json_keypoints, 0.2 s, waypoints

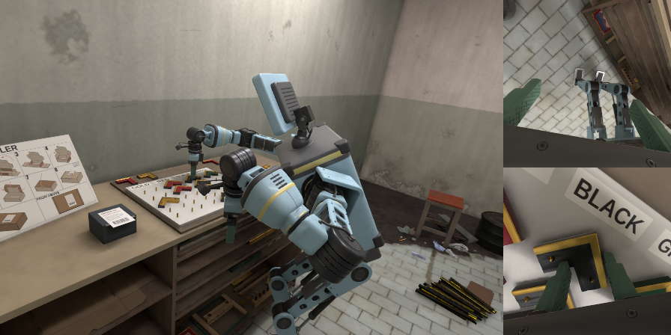R 590 -280 912, 1 0 -100, 6 -100 0, 42. L 369 382 1043, 1 -26 -97, 0 -97 26, 110. Base. Camera 367 1129 1486, -5 -94 -34, -99 1 11
{"right": {"points": [587.7, -279.8, 1031.8, 587.8, -249.0, 911.7, 591.3, -311.0, 911.9]}, "left": {"points": [368.2, 413.1, 1158.9, 369.0, 319.3, 1059.8, 369.1, 444.8, 1026.2]}, "base": [0.0, 0.0, 0.000]}

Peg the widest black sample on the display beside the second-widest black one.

{"right": {"points": [588.5, -278.8, 1031.8, 587.2, -250.4, 911.1, 590.7, -312.9, 912.5]}, "left": {"points": [370.0, 412.6, 1158.7, 370.7, 318.9, 1059.6, 370.7, 444.5, 1026.0]}, "base": [0.2, 0.0, 0.000]}
